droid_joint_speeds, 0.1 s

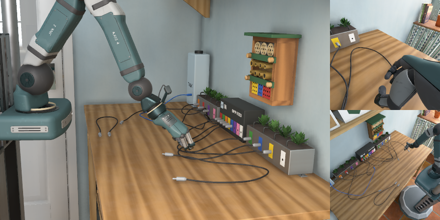R joints 16 25 132 -15 55, 543 -102 84, 35 41 -84, 53 -83 -18, 11, tips 17 28 106, 17 65 108, 6 43 74. Torso joints 649. Base. Camera 371 -1303 479, 8 97 -22, 100 -8 2

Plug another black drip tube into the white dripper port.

[0.39, 0.07, 0.12, -0.37, -0.66, 0.88, 0.000, 0.000, 0.000, 0.000, 0.000, 0.000, 0.000, 0.000, 0.000, 0.000, 0.000, 0.000, 0.00]
